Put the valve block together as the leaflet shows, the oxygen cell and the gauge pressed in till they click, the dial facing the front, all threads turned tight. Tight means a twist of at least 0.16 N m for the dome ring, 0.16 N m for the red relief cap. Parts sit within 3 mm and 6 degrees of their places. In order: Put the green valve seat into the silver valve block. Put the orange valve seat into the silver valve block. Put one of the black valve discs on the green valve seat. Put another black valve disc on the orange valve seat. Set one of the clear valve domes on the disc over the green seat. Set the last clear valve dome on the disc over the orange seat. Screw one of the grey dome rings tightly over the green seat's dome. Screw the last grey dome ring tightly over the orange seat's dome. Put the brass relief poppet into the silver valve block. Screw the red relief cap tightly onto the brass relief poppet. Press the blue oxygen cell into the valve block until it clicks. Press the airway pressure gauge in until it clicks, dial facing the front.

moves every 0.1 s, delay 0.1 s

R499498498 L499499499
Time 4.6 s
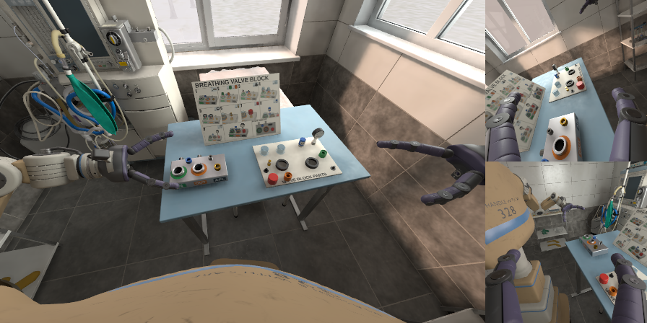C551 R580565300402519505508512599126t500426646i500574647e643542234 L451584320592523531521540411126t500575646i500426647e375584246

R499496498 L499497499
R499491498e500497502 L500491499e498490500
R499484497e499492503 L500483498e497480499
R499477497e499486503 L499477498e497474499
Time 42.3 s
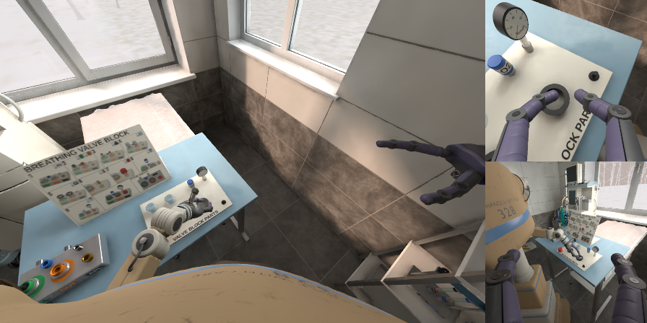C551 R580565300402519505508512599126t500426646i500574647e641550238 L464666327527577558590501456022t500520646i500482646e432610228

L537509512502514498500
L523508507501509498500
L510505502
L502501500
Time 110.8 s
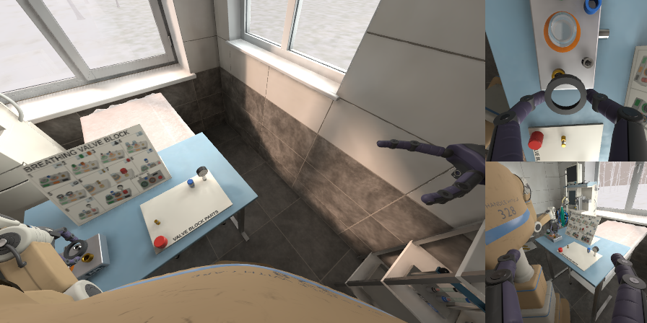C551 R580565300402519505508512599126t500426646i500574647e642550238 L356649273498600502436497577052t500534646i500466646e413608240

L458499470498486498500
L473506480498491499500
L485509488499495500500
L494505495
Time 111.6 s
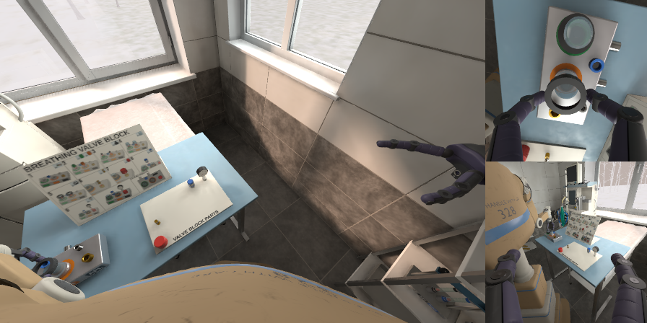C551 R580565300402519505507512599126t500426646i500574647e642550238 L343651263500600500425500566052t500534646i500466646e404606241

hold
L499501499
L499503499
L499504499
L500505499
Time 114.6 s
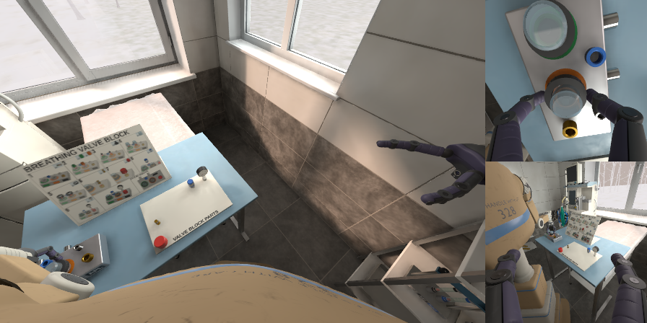C551 R580565300402519505507512599126t500426646i500574647e642550238 L343663263500600500479500598052t500534646i500465646e407607245

L499500499500557500500
L500500499500558500500
L500500499501556500500
L499500499501557499500
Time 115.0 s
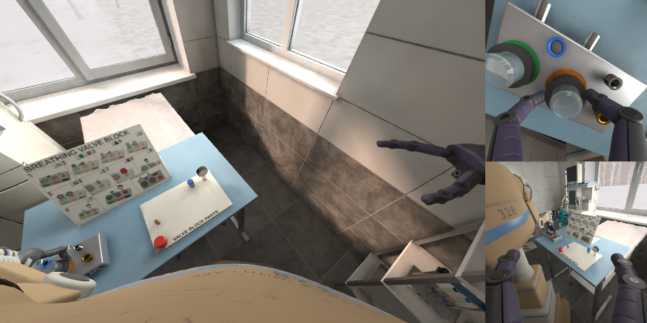C551 R580565300402519505507512599126t500426646i500574647e642550238 L343663263499600500559501581052t500534646i500465646e408607245

L499500499500557499500
L500500499500557500500e492497504
L500500499500557500500
L500500499500557500500
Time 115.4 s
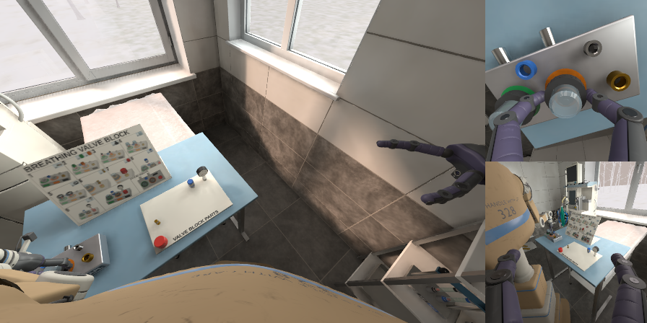C551 R580565300402519505508512599126t500426646i500574647e642550238 L343663263500600500599500511052t500534646i500465646e405605247

L499500499500557500500
L499500499500557499500
L500500499500557499500
L499500499501558499500
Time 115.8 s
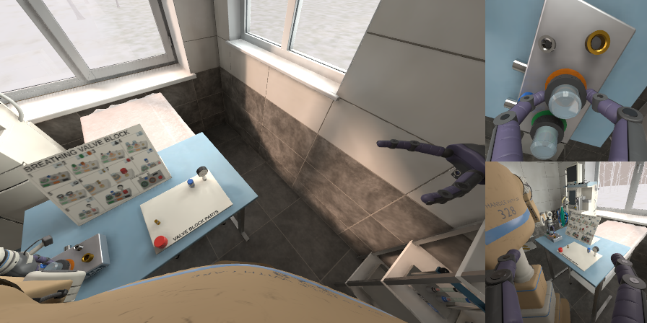C551 R580565300402519505507512599126t500426646i500574647e642550238 L343663263500600499575500433052t500534646i500465646e401604247

L499500499501558499500e492496500
L499500499500556500500e497498499
L500500499500556500500e499500499
L500500499500558500500e499500499
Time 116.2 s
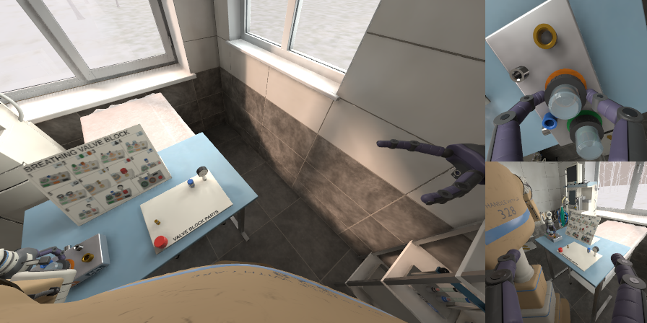C551 R580565300402519505508512599126t500426646i500574647e642550238 L343663263500600500500500400052t500534646i500465646e399603247

L499500499500557500500e499499499
L499500499500557500500e500500499
L499500499500557500500e499500499
L500500499500558500500e500500499
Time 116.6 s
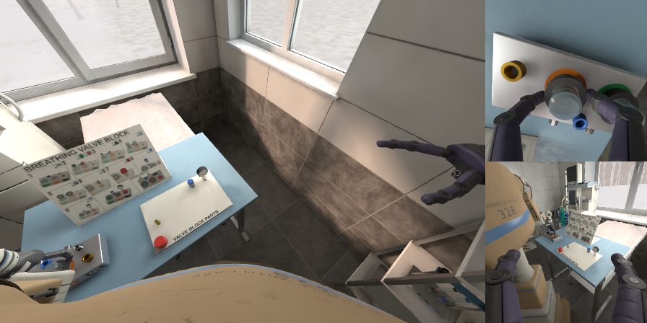C551 R580565300402519505508512599126t500426646i500574647e642550238 L342663263500600500426500433052t500534646i500465646e399603247

L499500499500557500500e501500499
L499500499500556500500e500500499
L500500499500557500500e500500500
L499500499500557500500e498499499
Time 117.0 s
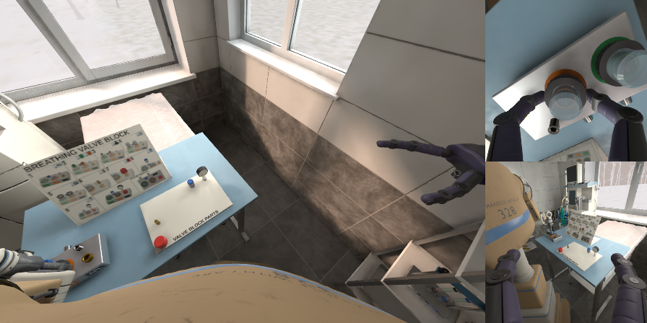C551 R580565300402519505508512599126t500426646i500574647e642550238 L342663263500600500401500510052t500534646i500465646e399603247

L499500499500553500500e498499499
L499499499500535500500
hold
hold
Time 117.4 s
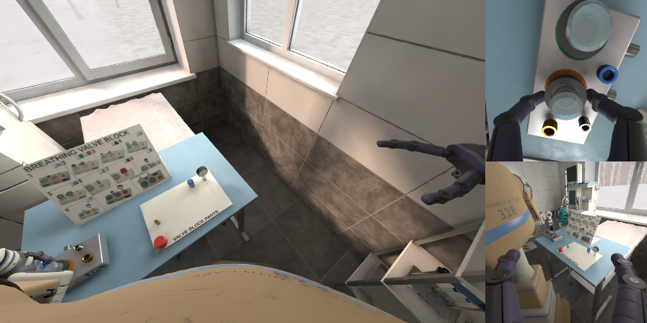C551 R580565300402519505507512599126t500426646i500574647e642550238 L342663263500600500425500566052t500534646i500465646e398602247

hold
Lt500492499i500511499
Lt500499500i500501500
L499500499500499500500t500502500i500498500
L500500499500495500500t500504500i500496500
L500500499500476500500t500507500i500495500
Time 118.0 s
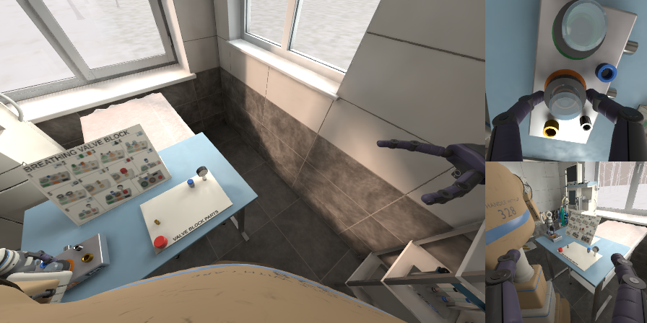C551 R580565300402519505508512599126t500426646i500574647e642550238 L342664263500600500423500564057t500536646i500462647e398602247

L500499499501456500500
L500499499500446500500i500498500
L501499499500443500500
L500499499500443500500
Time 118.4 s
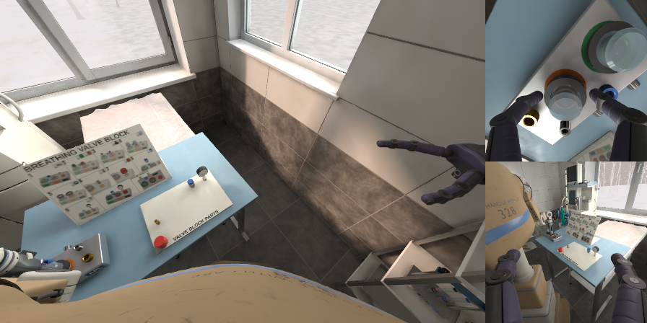C551 R580565300402519505508512599126t500426646i500574647e642550238 L343664263500600500400500496066t500542646i500459647e402604247

L500499499500444500500
L500499499499444500500
L500499499499445500500
L500499499500444501500
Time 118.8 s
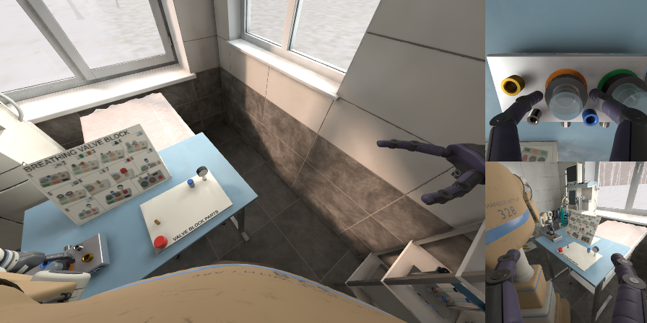C551 R580565300402519505508512599126t500426646i500574647e642550238 L343663263501600500435500424066t500542646i500459647e406606246

L500499499500443501500
L500500499500444500500
L499499499500444500500
L499499499500444500500
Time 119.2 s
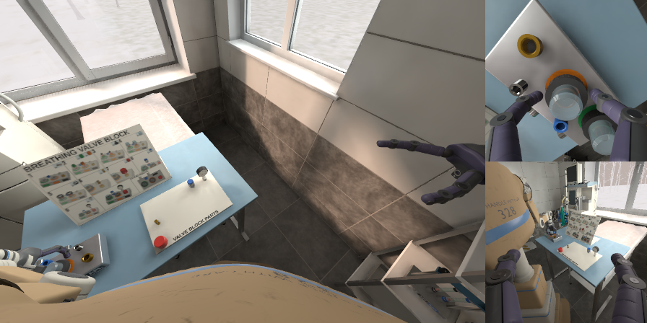C551 R580565300402519505507512599126t500426646i500574647e642550238 L343663263500600500513500401066t500542646i500459647e407606245

L500499499500445500500
L500500499500444500500
L500500499500444500500
L499499499500443500500
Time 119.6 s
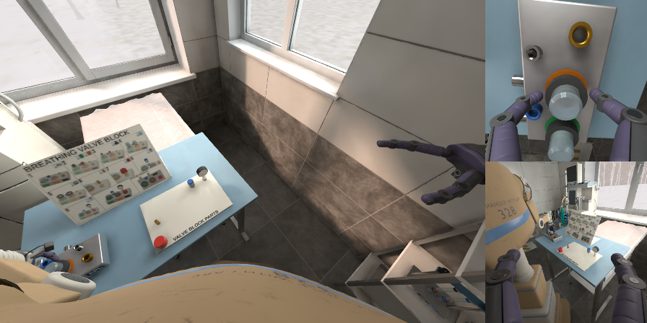C551 R580565300402519505508512599126t500426646i500574647e642550238 L343664263500600500581500442066t500542646i500459647e408606245

L499499499500443500500
L500499499500445500500
L500499499500444500500
L500499499500443500500
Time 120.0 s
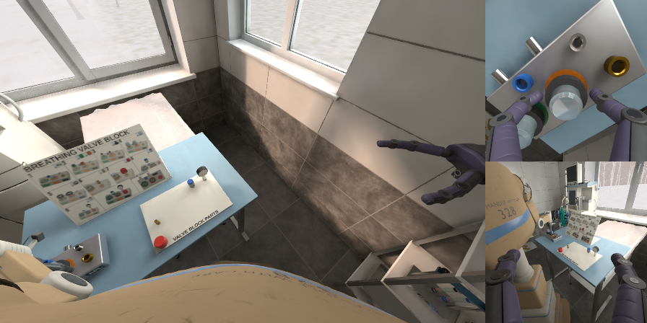C551 R580565300402519505508512599126t500426646i500574647e642550238 L343663263500600500598500521066t500542646i500459647e406606244

L500499499500444500500
L499499499500445500500
L499499499500444499500
L500499499500443499500
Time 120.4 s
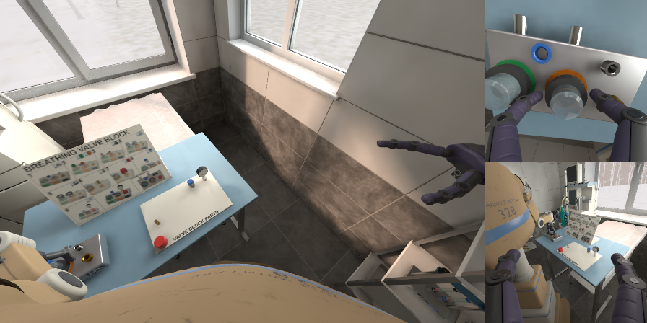C551 R580565300402519505508512599126t500426646i500574647e642550238 L343664263500600501551500586066t500542646i500459647e403605245

L500499499499443500500
L500499499499443500500
L499499499500445500500e493496505
L500499499500444500500e498498502
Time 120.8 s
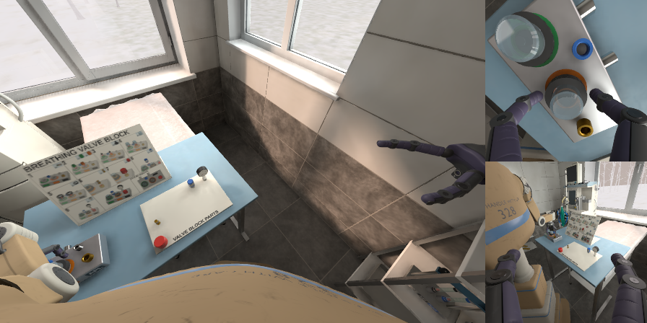C551 R580565300402519505508512599126t500426646i500574647e642550238 L343663263500600500471500596066t500542646i500459647e399603247

L500499499500444500500e499499501
L500499499500444499500e500500501
L499499499500447499500e499500501
L499499499500466500500
